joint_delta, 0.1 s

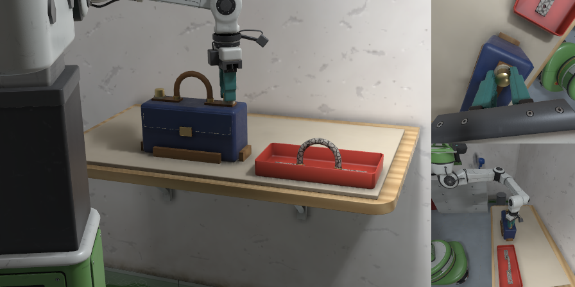R joints -3 89 100 97 -88 -80 165, 651 -338 175, 0 0 -100, -98 -19 0, 26. Torso joints 431. Base. Camera -962 -239 595, 95 -4 -32, -5 -100 -3

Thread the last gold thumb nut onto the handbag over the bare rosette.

R501500504499500504513514 B500500500
